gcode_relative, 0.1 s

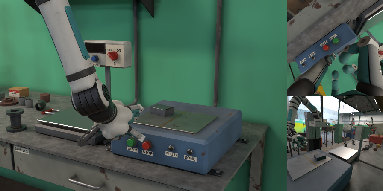R 439 -419 131, 80 17 -58, 58 4 81, 20, tips 0 0 147, 25 -9 108, 16 22 108, -16 22 108, -26 -8 108. Camera -363 -956 465, 84 49 -23, 51 -86 -1

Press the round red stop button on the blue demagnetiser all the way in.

G91 G1 X4.7 Y-10.0 Z-14.1 A-0.8 B-1.0 C-2.4 S20.1
